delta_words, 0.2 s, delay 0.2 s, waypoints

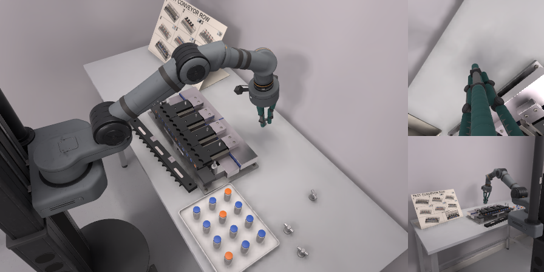R 243 847 821, 19 97 11, 42 2 -91, 18. Base. Camera 1746, 1 75 66, 100 -1 0

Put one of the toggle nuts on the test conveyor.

R left 148 up 42 away 41 tipnear 2 ccw 42 tipleft 2 close 17 B499500500
